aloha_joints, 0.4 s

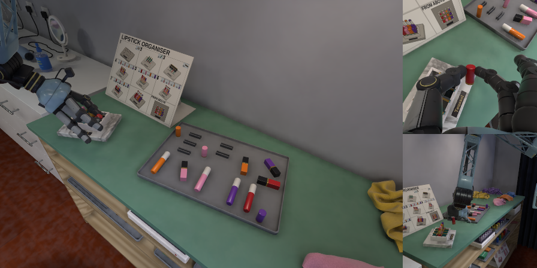R joints -9 56 32 120 83 -70 74, 620 163 112, 47 -54 -70, -75 -66 1, 14, tips 0 -18 175, 30 94 176, 0 19 177, -30 102 174. Torso joints 642. Camera 224 -422 581, 70 30 -65, 45 -89 8
[-0.152, 0.980, 0.555, 2.095, 1.451, -1.222, 1.300, 0.09, 0.000, -0.018, 0.175, 0.030, 0.094, 0.176, 0.000, 0.019, 0.177, -0.030, 0.102, 0.174, 0.642]

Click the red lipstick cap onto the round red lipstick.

[-0.432, 1.103, 0.449, 1.944, 1.504, -1.572, 1.398, 0.00, 0.000, -0.007, 0.171, 0.030, 0.094, 0.176, 0.000, 0.001, 0.171, -0.030, 0.108, 0.170, 0.642]
